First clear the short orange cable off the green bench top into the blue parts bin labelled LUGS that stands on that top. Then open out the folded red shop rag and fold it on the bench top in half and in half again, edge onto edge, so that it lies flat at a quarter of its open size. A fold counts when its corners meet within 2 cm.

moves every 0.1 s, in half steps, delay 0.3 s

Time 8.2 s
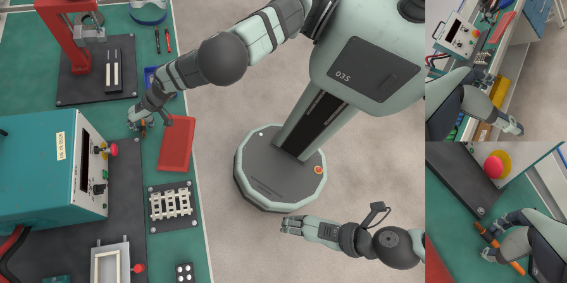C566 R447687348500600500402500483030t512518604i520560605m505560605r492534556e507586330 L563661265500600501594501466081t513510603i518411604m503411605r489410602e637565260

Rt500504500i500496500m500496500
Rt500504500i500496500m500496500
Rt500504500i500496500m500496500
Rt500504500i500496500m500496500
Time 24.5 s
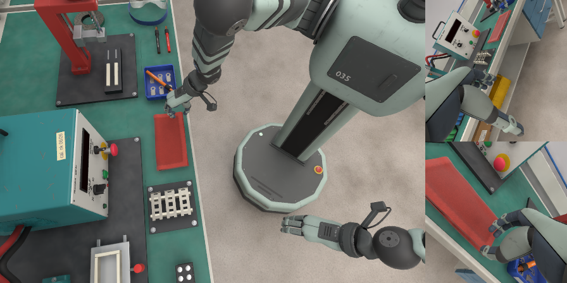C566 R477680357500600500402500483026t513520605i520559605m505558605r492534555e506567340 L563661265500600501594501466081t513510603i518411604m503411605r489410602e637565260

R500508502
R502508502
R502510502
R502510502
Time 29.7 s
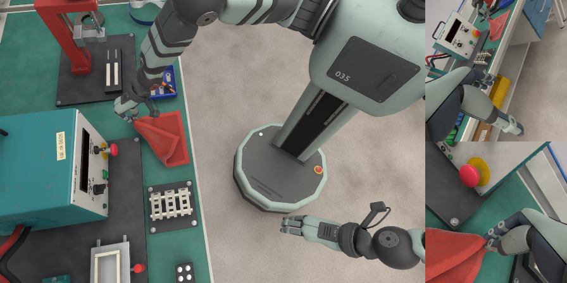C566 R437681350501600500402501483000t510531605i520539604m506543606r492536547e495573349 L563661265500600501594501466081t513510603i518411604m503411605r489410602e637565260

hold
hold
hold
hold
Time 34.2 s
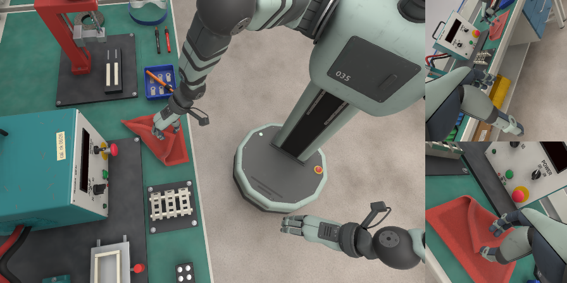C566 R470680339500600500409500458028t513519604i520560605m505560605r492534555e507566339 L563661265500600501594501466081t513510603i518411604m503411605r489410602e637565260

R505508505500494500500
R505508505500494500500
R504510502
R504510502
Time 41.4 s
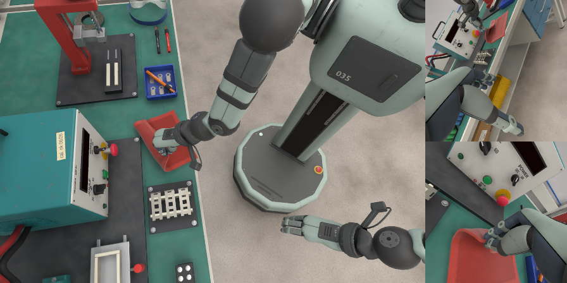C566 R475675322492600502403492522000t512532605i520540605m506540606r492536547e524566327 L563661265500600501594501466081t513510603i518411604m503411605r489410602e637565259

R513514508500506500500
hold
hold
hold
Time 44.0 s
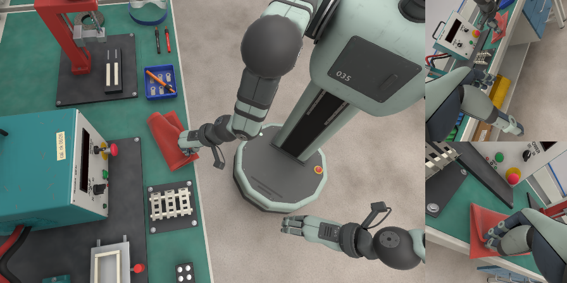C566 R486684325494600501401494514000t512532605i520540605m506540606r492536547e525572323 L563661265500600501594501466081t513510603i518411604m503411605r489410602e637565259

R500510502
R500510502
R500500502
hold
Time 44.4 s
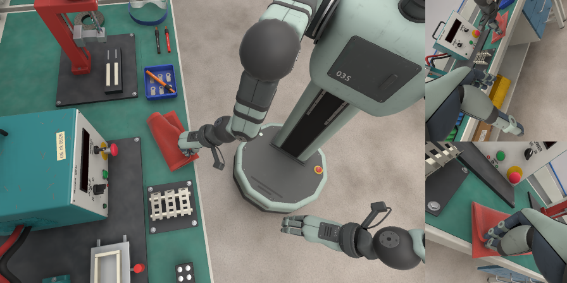C566 R486685325494600501401494514000t512532605i520540605m506540606r492536547e524574323 L563661265500600501594501466081t513510603i518411604m503411605r489410602e637565259

hold
hold
R502498502
hold
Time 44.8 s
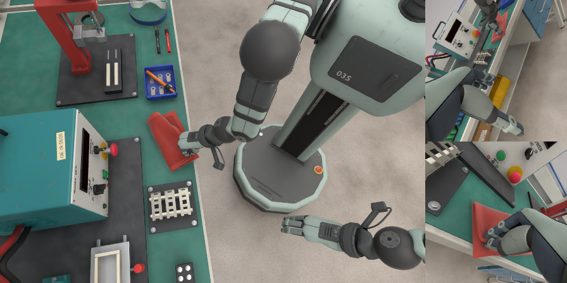C566 R486685325494600501401494514000t512532605i520540605m506540606r492536547e524574323 L563661265500600501594501466081t513510603i518411604m503411605r489410602e637565259

hold
R498500502500502500500
R486500500500510500500
R472500499500520502500
R462502497500528502500
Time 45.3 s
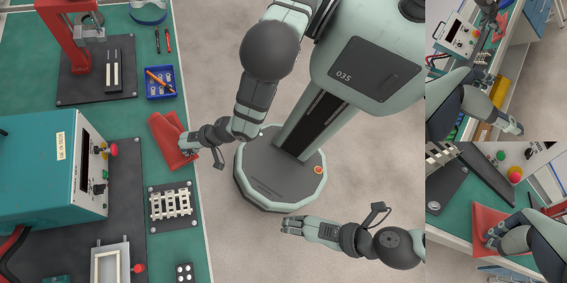C566 R486685325494600501401494514000t512532605i520540605m506540606r492536547e524574323 L563661265500600501594501466081t513510603i518411604m503411605r489410602e637565259

R462502497500530500500
R466500498500528500500
R472500499500522500500t507540475
R484500500
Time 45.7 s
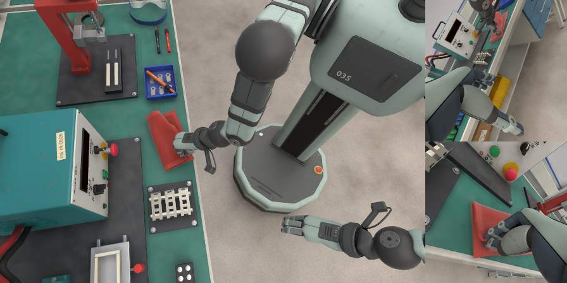C566 R480686324493600502404493529000t512532605i520540605m506540606r492536547e521575324 L563661265500600501594501466081t513510603i518411604m503411605r489410602e637565259

R494500501500504500500
hold
hold
R506498503503492508500
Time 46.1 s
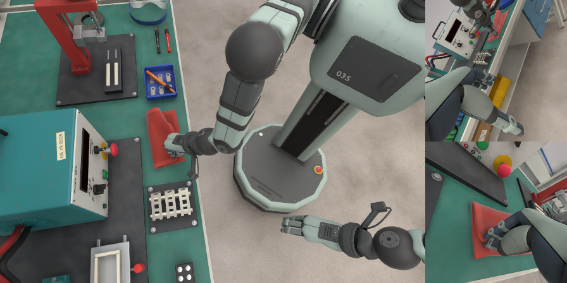C566 R475685323494600503409493540000t512532605i520540605m506540606r492536547e519576325 L563661265500600501594501466081t513510603i518411604m503411605r489410602e637565259

R510494503506486517500
R512494503506486519500
R508494501504488517500
R506494503503492510500
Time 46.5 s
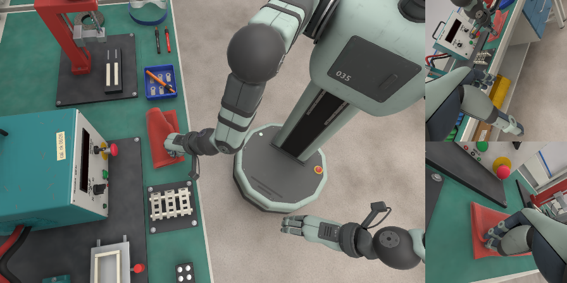C566 R476685324486599505407485535000t512532605i520540605m506540606r492536547e522577323 L563661265500600501594501466081t513510603i518411604m503411605r489410602e637565259

hold
R500500502
hold
hold
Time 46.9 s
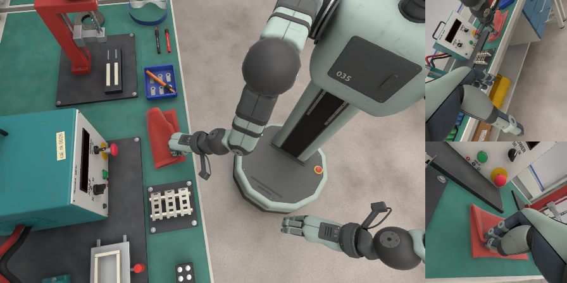C566 R477684324480598506407479530000t512532605i520540605m506540606r492536547e526579320 L563661265500600501594501466081t513510603i518411604m503411605r489410602e637565259

R502498502t507539476m496480486
Rt505529485i496490495m498488491r500499502
R504498500t502507496i500505500m500505498r500498505
R506500501t501491500i501515501m500517501e492502503
R508498499t500487500i500519501m500517499r500498506e487502505
R510496499t499485501i499516499m499515499r500499505e487504505
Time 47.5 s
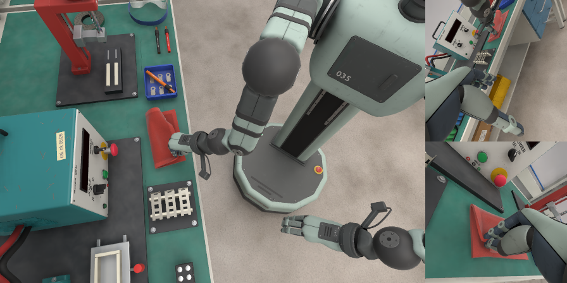C566 R477684324480598506407479530000t512533604i521541605m505542606r492535549e526579320 L563661265500600501594501466081t513510603i518411604m503411605r489410602e637565259

R512494497t500492500i498507499m500506499
R514492498t500498500i499501500m500501500
R516488498
R516484498i500498500m500498500
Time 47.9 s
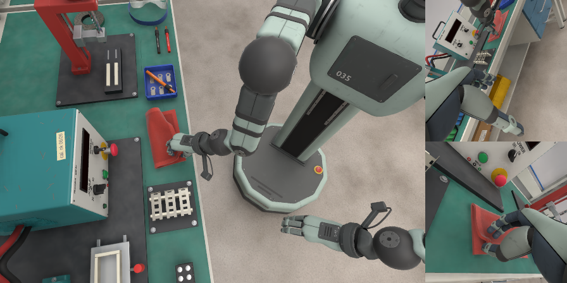C566 R479684323480598506407479530025t512521604i521559605m505559605r492533555e524579321 L563661265500600501594501466081t513510603i518411604m503411605r489410602e637565259

R510478499t500501500i500499500
R506476499
R504484500
hold
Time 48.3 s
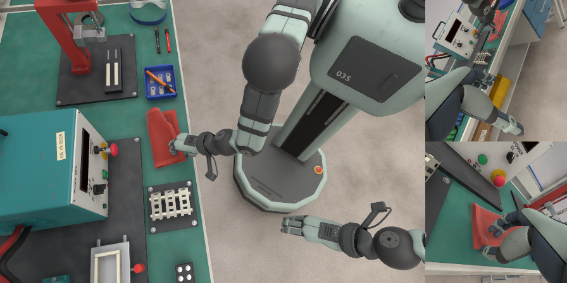C566 R482681322480598506407479530025t513520604i520558605m505558605r492534555e527576321 L563661265500600501594501466081t513510603i518411604m503411605r489410602e637565259

hold
hold
R498500502502488498500
R494498501504474497500
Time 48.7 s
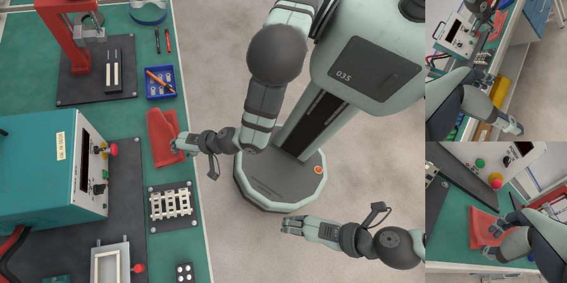C566 R482679322480598506407479530024t513521604i520558605m505558605r492534555e527574321 L563661265500600501594501466081t513510603i518411604m503411605r489410602e637565259

R490498499505454495500
R488498497505442493500
R488500499507434491500
R486500496509430491500
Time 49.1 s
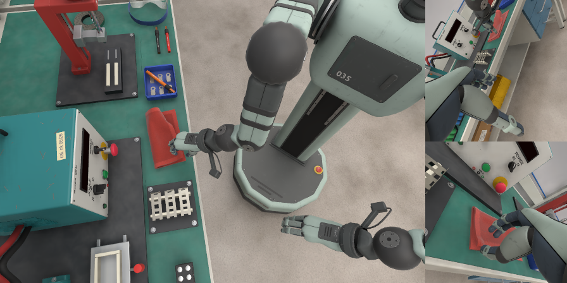C566 R481679321482598505402481507024t513521604i520558605m505557605r492534555e526572322 L563661265500600501594501466081t513510603i518411604m503411605r489410602e637565259

R486500496509428491500
R486498496507428491500
R486498496507428491500
R486498496507430493500
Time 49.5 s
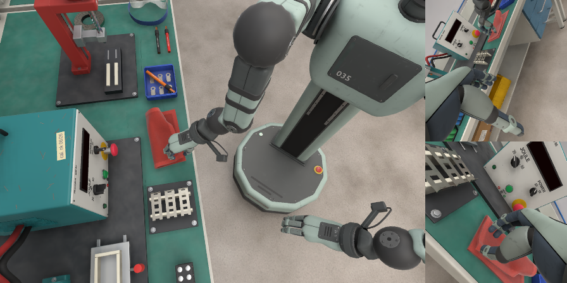C566 R479679320486599504407488464024t513521604i520558605m505557605r492534555e519568329 L563661265500600501594501466081t513510603i518411604m503411605r489410602e637565259

R484498496509428493500
R487498494509426491500
R489496493507426491500
R489496493507426491500
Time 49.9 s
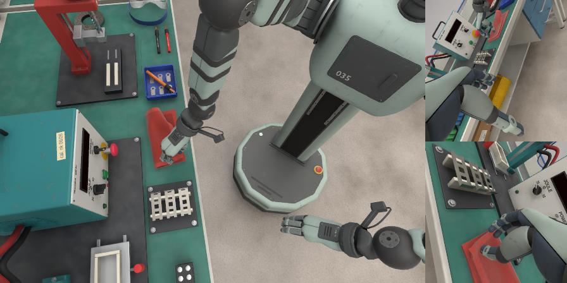C566 R476679320490599504435497424024t513521604i520558605m505557605r492534555e505563343 L563661265500600501594501466081t513510603i518411604m503411605r489410602e637565259

R489498495509426491500
R489500495509428491500
R492500497507438493500
R494500497507448493500
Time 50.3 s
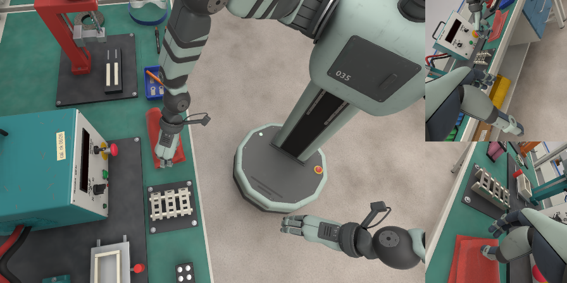C566 R473679318495600507488506401024t513521604i520558605m505557605r492534555e498566350 L563661265500600501594501466081t513510603i518411604m503411605r489410602e637565259

R496498500505462495500
R498498500502474496500
R500498500
R502500500502496500500
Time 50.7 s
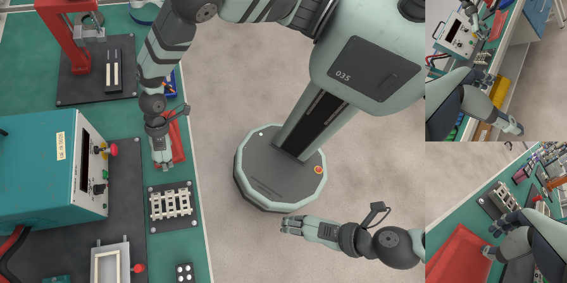C566 R471679317497599510522510403024t513521604i520558605m505557605r492534555e495571351 L563661265500600501594501466081t513510603i518411604m503411605r489410602e637565259

hold
R502498500500500500500
hold
R502502502500498500500
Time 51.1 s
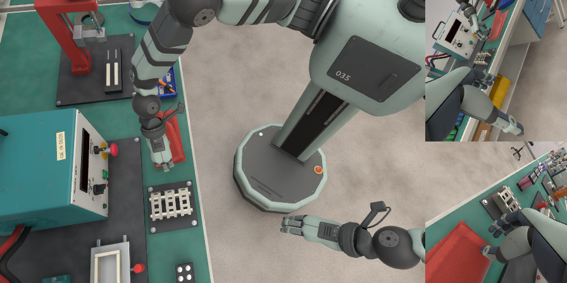C566 R471679317497599510526511404024t513521604i520558605m505557605r492534555e495572350 L563661265500600501594501466081t513510603i518411604m503411605r489410602e637564259

R502508502500496500500
R504510502500496500500
R504510502500496500500
R504510502500496500500
R502510502498496500500
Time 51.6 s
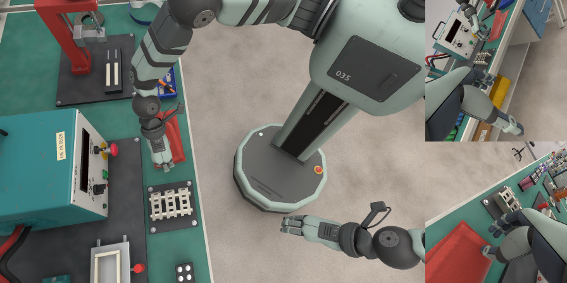C566 R471680317497599510527511404024t513521604i520558605m505557605r492534555e494573350 L563661265500600501594501466081t513510603i518411604m503411605r489410602e637565259

R502508502498496500500
R502508502500494500500
R502510502
R502510500
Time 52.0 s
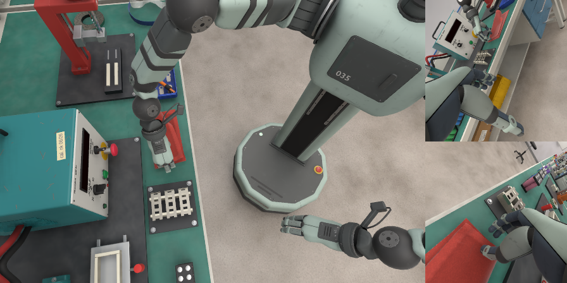C566 R471683317497600509531510405024t513521604i520558605m505557605r492534555e493576350 L563661265500600501594501466081t513510603i518411604m503411605r489410602e637565259

R502508500
R502508500
R502510502
R502510502
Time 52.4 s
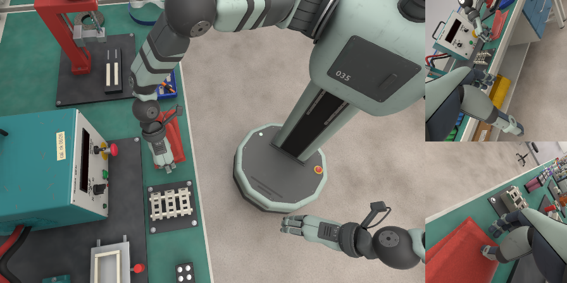C566 R471685317497599510532510406024t513521604i520558605m505557605r492534555e493578350 L563661265500600501594501466081t513510603i518411604m503411605r489410602e637565259

R502510500
R502498502
R502496502
hold
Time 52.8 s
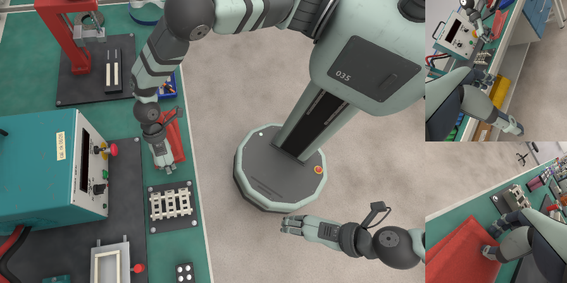C566 R471687317497599510533510406024t513521604i520558605m505557605r492534555e492580350 L563661265500600501594501466081t513510603i518411604m503411605r489410602e637564259

hold
hold
hold
R502502502i500499500
